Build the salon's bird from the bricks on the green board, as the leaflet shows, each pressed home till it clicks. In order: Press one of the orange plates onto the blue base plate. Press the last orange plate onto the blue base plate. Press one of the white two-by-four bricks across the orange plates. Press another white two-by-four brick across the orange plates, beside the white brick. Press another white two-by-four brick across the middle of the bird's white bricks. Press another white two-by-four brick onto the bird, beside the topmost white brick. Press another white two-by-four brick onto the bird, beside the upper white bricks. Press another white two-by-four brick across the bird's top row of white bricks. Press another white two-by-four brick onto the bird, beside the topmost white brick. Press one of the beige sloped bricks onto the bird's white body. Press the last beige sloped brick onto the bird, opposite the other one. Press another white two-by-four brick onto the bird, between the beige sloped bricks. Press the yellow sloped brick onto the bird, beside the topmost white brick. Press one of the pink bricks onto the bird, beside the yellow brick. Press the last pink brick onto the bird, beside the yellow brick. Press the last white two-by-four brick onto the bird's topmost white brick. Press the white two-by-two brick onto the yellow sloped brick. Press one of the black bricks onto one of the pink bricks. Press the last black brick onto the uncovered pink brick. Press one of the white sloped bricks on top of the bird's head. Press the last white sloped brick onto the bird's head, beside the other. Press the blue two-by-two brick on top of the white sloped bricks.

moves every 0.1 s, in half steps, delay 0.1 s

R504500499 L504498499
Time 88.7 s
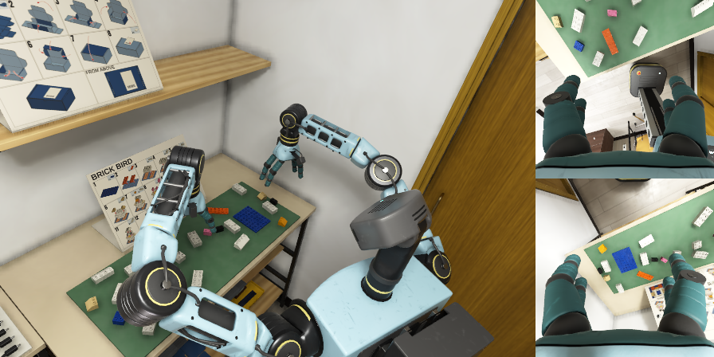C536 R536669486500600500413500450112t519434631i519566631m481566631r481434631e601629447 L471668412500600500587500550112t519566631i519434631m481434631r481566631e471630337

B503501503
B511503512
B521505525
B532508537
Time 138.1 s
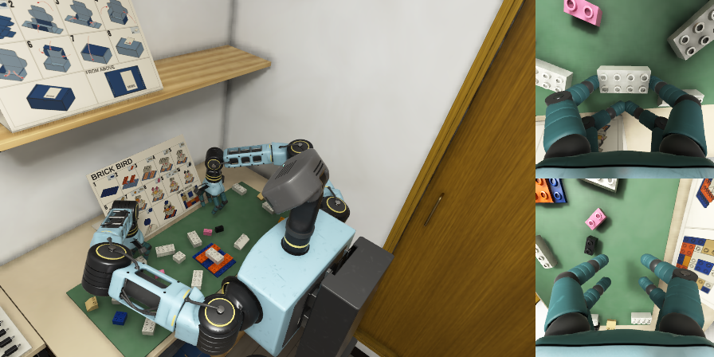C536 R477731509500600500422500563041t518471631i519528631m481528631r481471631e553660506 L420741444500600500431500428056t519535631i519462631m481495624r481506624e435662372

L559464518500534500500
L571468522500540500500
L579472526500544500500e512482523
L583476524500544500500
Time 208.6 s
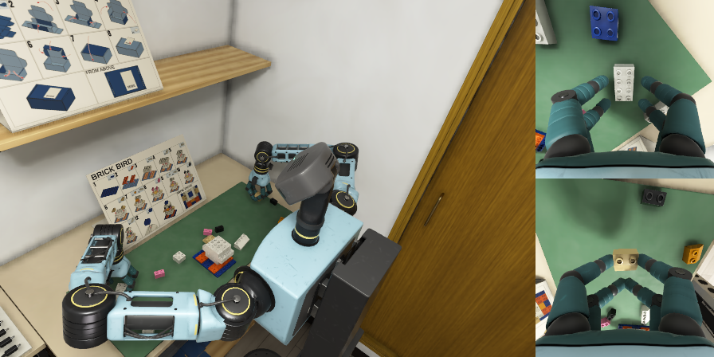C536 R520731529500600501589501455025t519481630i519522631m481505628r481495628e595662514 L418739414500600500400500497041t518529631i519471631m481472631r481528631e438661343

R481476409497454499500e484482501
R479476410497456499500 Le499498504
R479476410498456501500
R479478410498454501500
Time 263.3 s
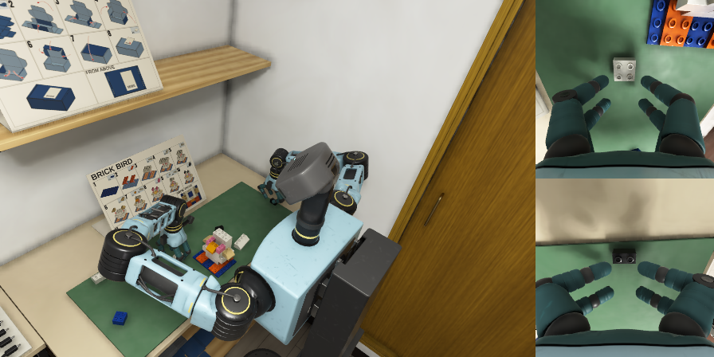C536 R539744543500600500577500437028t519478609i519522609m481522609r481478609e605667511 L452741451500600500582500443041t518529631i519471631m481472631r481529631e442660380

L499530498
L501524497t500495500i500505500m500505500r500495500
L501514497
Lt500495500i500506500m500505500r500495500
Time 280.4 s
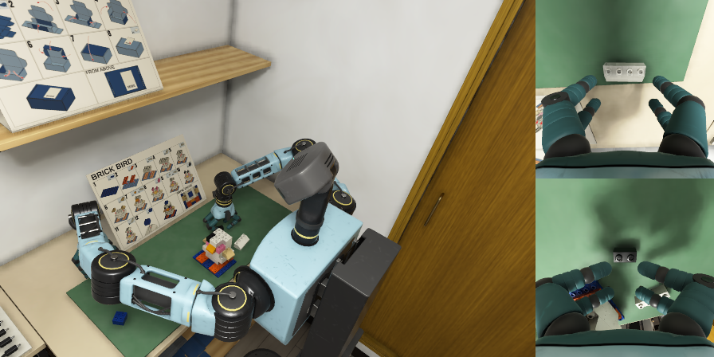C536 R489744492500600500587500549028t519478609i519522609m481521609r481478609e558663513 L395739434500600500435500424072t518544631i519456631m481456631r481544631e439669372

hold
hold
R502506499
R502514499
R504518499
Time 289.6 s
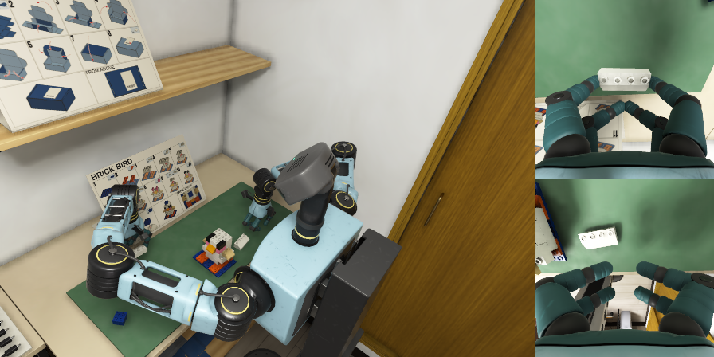C536 R523731486500600500561500579025t519479609i519520609m481520609r481480609e593661514 L425725445499600500436500423057t518536631i519463631m481494624r481506624e439658371

L618456542499498498500
L621458543499498498500
L621460543
L621462543502498499500e527474554
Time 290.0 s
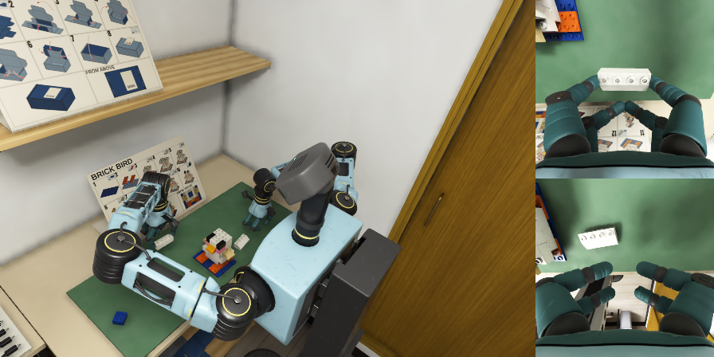C536 R523731486500600500561500579025t519479609i519520609m481520609r481480609e593661514 L446717453499600500437499422057t518536631i519463631m481494624r481506624e442653378

L618464542e532472557
L617468540502498499500
L612474537499498498500
L600482533499498498500
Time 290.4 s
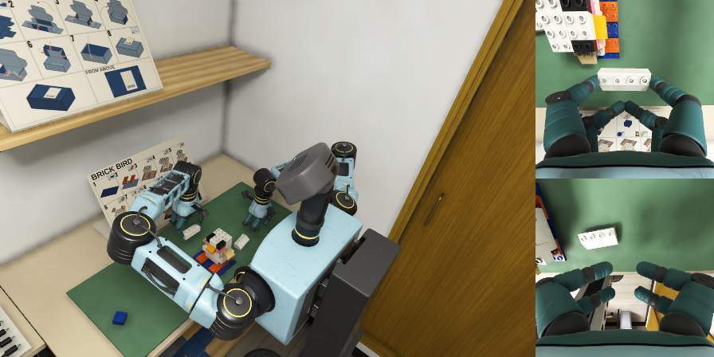C536 R523731486500600500561500579025t519479609i519520609m481520609r481480609e593662514 L467711461499600500438500422056t518536631i519463631m481494624r481506624e448649388

L584490528
L564500520
L547510513
L526522508502498499500
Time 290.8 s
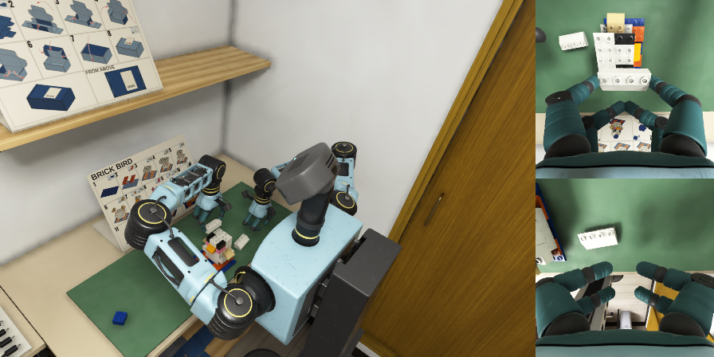C536 R523731486500600500561500579025t519479609i519520609m481520609r481480609e593662514 L481710466499600499439499421056t518536631i519463631m481494624r481506624e453649396

L511530502e503512509
L502530499e501506504
L501524496e498508501
L501514496e498508501
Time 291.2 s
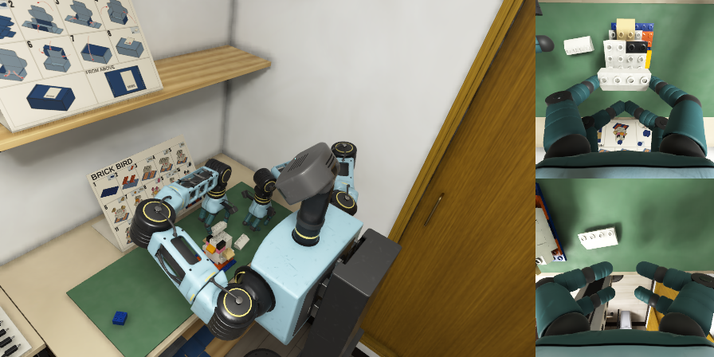C536 R523731486500600500561500579025t519479609i519520609m481520609r481480609e593661514 L483715467500600500439500421056t518536631i519463631m481494624r481506624e454650397

Le498506501
hold
hold
hold
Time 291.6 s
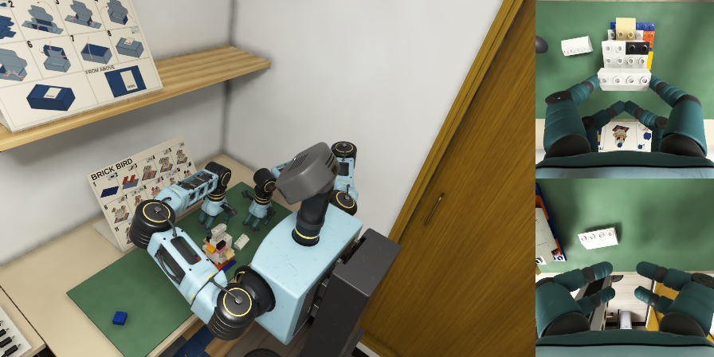C536 R523731486500600500561500579025t519479609i519520609m481520609r481480609e593661514 L484716467500600500439500421056t518536631i519463631m481494624r481506624e453651397

hold
hold
R501498496 L499500496
R498498494
hold
L499498496
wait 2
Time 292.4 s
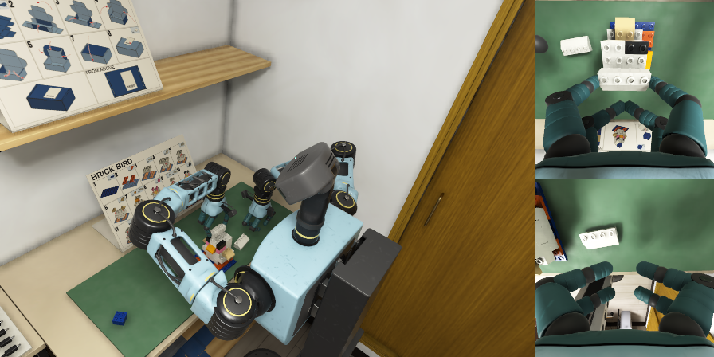C536 R523731486500600500561500579025t519479609i519520609m481520609r481480609e592661515 L483716467500600500439500421056t518536631i519463631m481494624r481506624e453651397

hold
Rt500498503i500502503m500502503r500498503
Rt500489513i500511513m500512513r500488513
Rt500474520i500528521m500528521r500472521
Rt500465517i500538518m500538518r500462518
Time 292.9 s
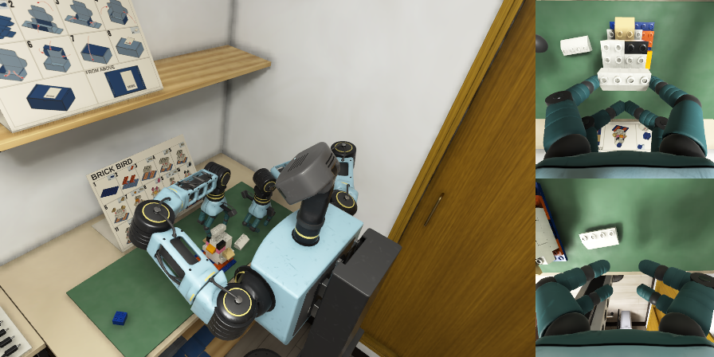C536 R523731486500600500561500579049t518467623i519532622m481532622r481468622e592661515 L483716467500600500439500421056t518536631i519463631m481494624r481506624e453651397

Rt500468509i500533510m500533510r500467510
Rt500481502i500518503m500518503r500482503
Rt500492500i500510500m500510500r500490500
Lm500508496r500492496
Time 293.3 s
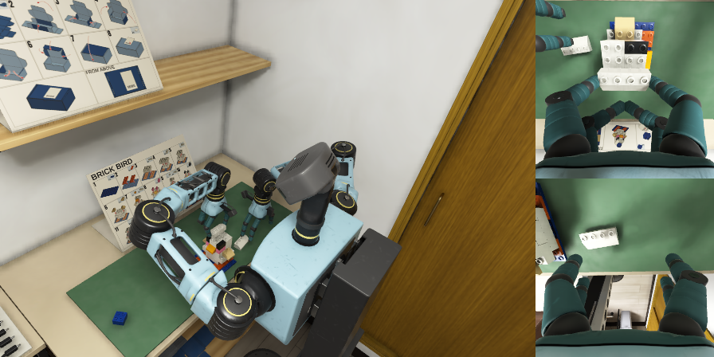C536 R523731486500600500561500579112t519435631i519563632m481564632r481436632e592661515 L483716467500600500439500421056t518536631i519463631m481494624r481506624e453651397

Lm500507496r500493496
Rt500512500i500489500m500489500r500511500 L501502497499500498500m500508495r500492495
L499506498499500496500
Rt500510499i500489499m500490499r500510499 L499508498
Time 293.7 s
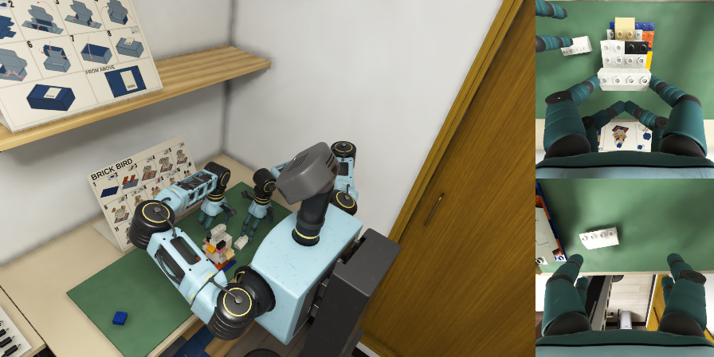C536 R523731486500600500561500579098t519444632i519558632m481558632r481442632e592661515 L483717467501600500439500421056t518536631i519463631m481494624r481506624e453652397

Rt500510499i500490499m500491499r500509499 L499510498
Rt500509499i500490499m500490499r500510499 L501510497
Rt500505500i500495500m500496500r500504500 L501510497
Rt500503500i500495500m500495500r500505500 L501508497
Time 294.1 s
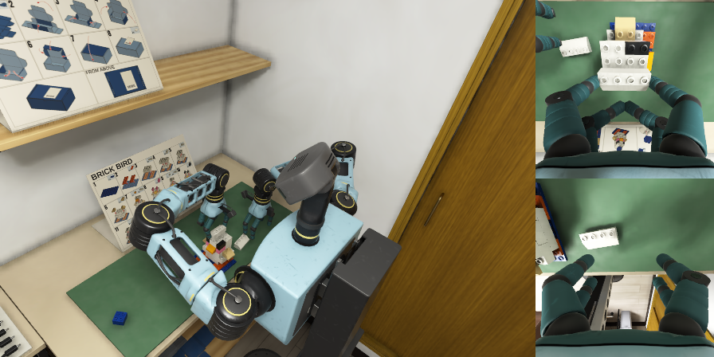C536 R523731486500600500561500579078t519454631i519547631m481548631r481452631e592661515 L483718467501600499439500421056t518536631i519463631m481494624r481506624e453653397

Rt500504500i500495500m500496500r500505500 L501508496
Rt500509500i500487500m500487500r500513500
Rt500500501i500499500m500498500r500502500 L499506498
Rt500497500r500498500
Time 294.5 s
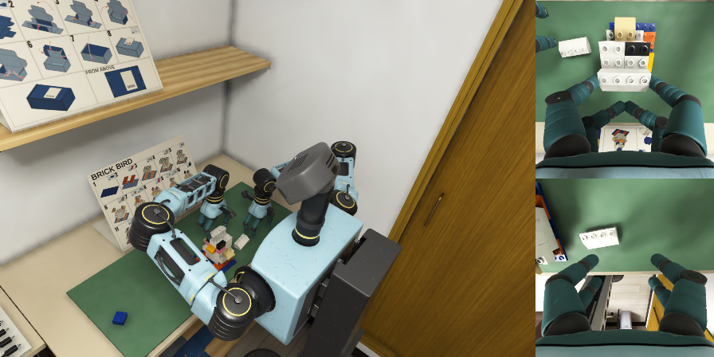C536 R523731486500600500561500579064t519460631i519539631m481540631r481460631e592661515 L483719467502600499439500421056t518536631i519463631m481494624r481506624e453653397

Ri500505500
hold
hold
L499514498499500496500
L499522498498500494500
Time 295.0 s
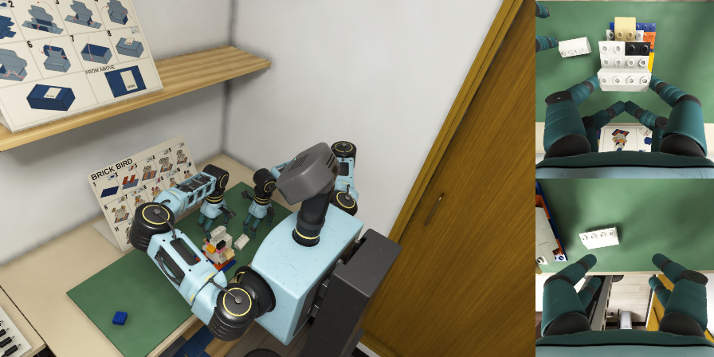C536 R523731486500600500561500579073t519456631i519544631m481544631r481456631e592661515 L483719467502600499439500421056t518536630i519463631m481494624r481506624e453653397

L499526498
L499530498
R500500500
hold
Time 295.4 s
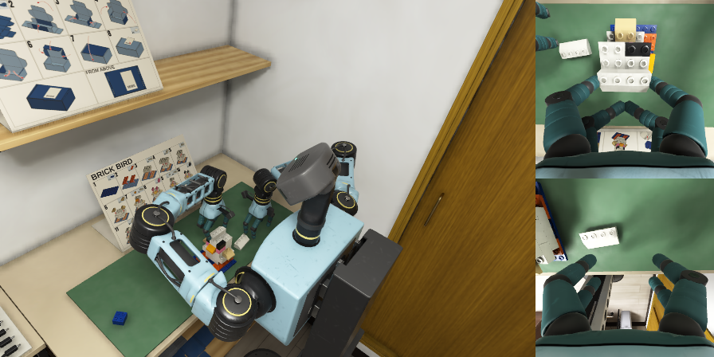C536 R523731486500600500561500579073t519456631i519544631m481544631r481456631e592661515 L483720467505600498439502421056t518536630i519463631m481494624r481506624e453655397

L501514497
L501506497
hold
L501506497
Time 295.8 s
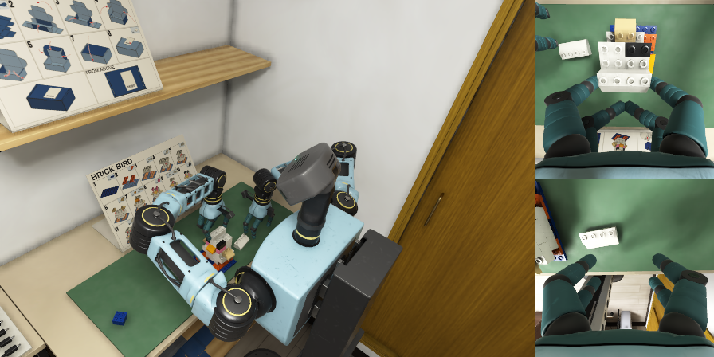C536 R523731486500600500561500579073t519456631i519544631m481544631r481456631e592661515 L483720467505600498439501421056t518536630i519463631m481494624r481506624e453655397

hold
hold
L501502497
L501498497t500479496i500533492m500506497r500494497
Lt500493499i500512499m500502499r500498499
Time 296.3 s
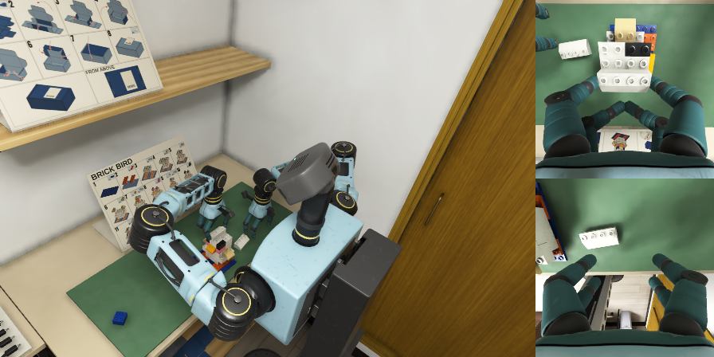C536 R523731486500600500561500579073t519456631i519544631m481544631r481456631e592661515 L483720467505600498439501421057t518536630i519463631m481494624r481506624e453655397

Lt500501500i500499500m500499500r500501500
Lt500503500i500497500m500497500r500503500
Lt500504500i500495500m500495501r500505501
Lt500512501i500487500m500472506r500528506
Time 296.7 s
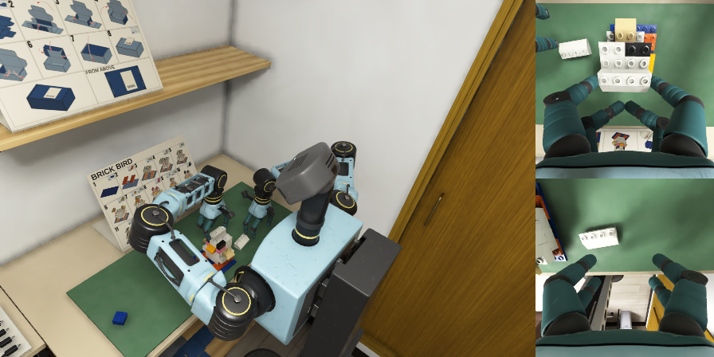C536 R523731486500600500561500579073t519456631i519544631m481544631r481456631e592661515 L483720467504600498439501421064t518539630i519459631m481491624r481509625e453655397

Li500491500m500469506r500530506
Lt500503500i500498500m500473504r500526504
Lt500496500i500505500m500485501r500515501
Li500505500m500492500r500508500
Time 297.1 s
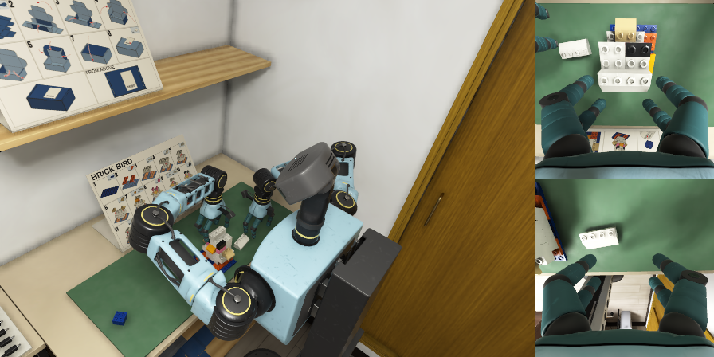C536 R523731486500600500561500579073t519456631i519544631m481544631r481456631e592661515 L483720467504600498439501421077t518546631i519453631m481461631r481539631e453655397

Lm500496500
R495504493500498500500 Lr500503500
R488510489500494500500 L499496498
R474520481500488500500 L499488496
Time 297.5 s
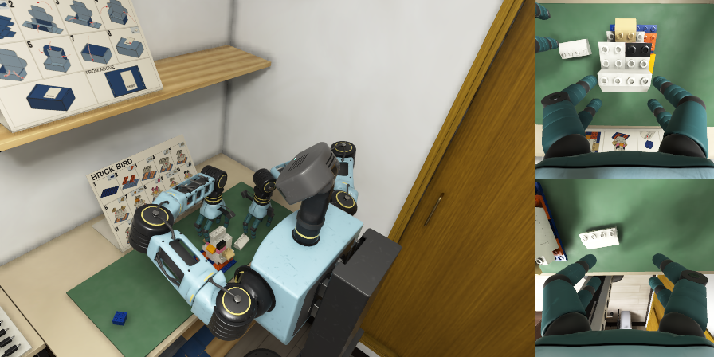C536 R522732485500600500560500580073t519456631i519544631m481544631r481456631e591661515 L483720467504600498439501421072t518544631i519456631m481458631r481543631e453655397

R464526475500482500500 L499478496e504484501
R460528471500480500500e437496507 L499466496
R464526475500482500500e440498504 L499458496t500494500i500506500m500507500r500493500
R474520479501488502500e461498503 L494462487500504500500t500488500i500512500m500513500r500487500
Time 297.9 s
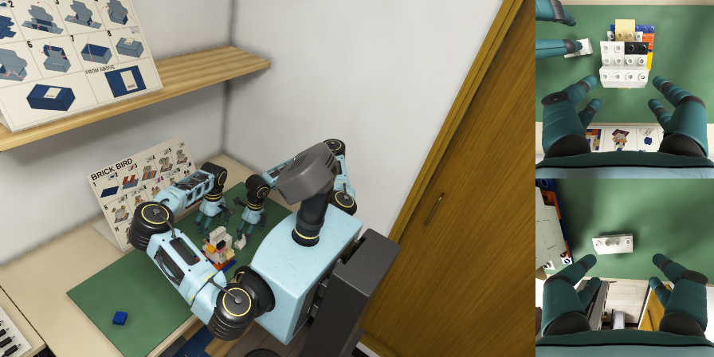C536 R516737481501600500551500586073t519455631i519544631m481544631r481456631e580661516 L483715467504600498439501421069t518543631i519457631m481459631r481542631e453651396

R483514487501492502500e473500501 L483470476500510500500t500488500i500512500m500513500
L465482455500518500500t500499500i500502500m500502500r500498500
R496502495 L449492437501524502500t500492499i500512498m500512498r500488498
L433504417501532502500t500495500i500505500m500503500r500496500
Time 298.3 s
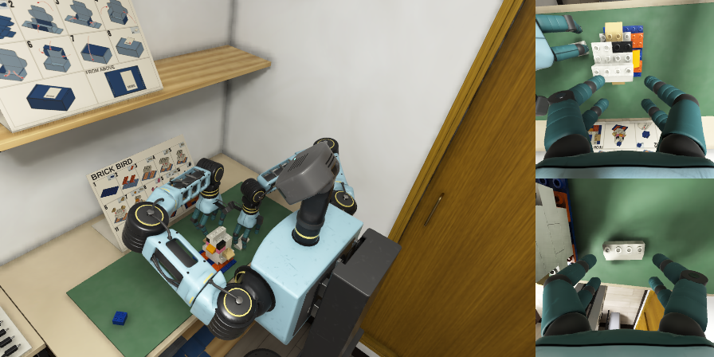C536 R514739480500600500548500588073t519456631i519544631m481544631r481456631e577661516 L478711461504600498432501426049t518533631i519467631m481469631r481532631e449650390

L424512408501536502500t500490499i500514498m500514498r500486498
L419520401500540500500t500500501i500500501m500500501r500500501e456510399
L418524399499540503500m500497501r500503501e463512394
L419528401499540503500e470518396
